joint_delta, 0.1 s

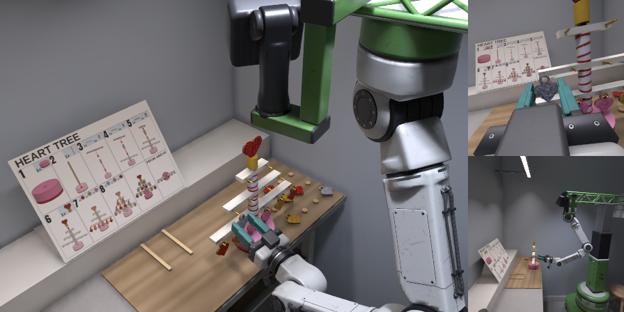R joints 36 -41 -26 102 -7 35 -11, 648 1 178, 96 -24 18, -24 -97 0, 43. Torso joints 602. Base. Camera 169 640 962, 50 -64 -58, -81 -59 -4

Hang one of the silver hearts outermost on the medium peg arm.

R504506497498501495500494
